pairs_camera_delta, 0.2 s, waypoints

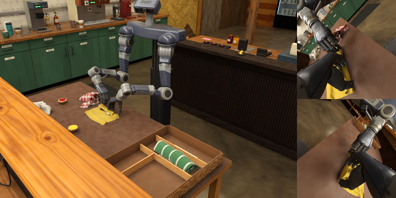R -336 19 2028, -6 93 37, 70 30 -65, 54, tips 15 12 124, 21 81 125, 4 82 125, -12 82 122, -28 84 109. L -234 86 1934, -9 92 39, 70 33 -63, 55, tips 15 -12 124, 21 -81 125, 4 -82 125, -13 -82 122, -28 -84 109. Base. Camera 964, 0 -90 -44

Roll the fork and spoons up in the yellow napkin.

R: position x=-14 y=+4 z=-9 rotation rx=-0.1 ry=+0.0 rz=+0.1 grip=+1 thumb thumb_x=+0 thumb_y=+0 thumb_z=+0 index index_x=+0 index_y=+0 index_z=+0 middle middle_x=+0 middle_y=+0 middle_z=+0 ring ring_x=+0 ring_y=+0 ring_z=+0 little little_x=+0 little_y=+0 little_z=+0 | L: position x=-12 y=+5 z=-12 rotation rx=+0.0 ry=-0.1 rz=+0.2 grip=+1 thumb thumb_x=+0 thumb_y=+0 thumb_z=+0 index index_x=+0 index_y=+0 index_z=+0 middle middle_x=+0 middle_y=+0 middle_z=+0 ring ring_x=+0 ring_y=-1 ring_z=+0 little little_x=+0 little_y=+0 little_z=+0 | base forward=+0 left=+0 turn_left=+0.0
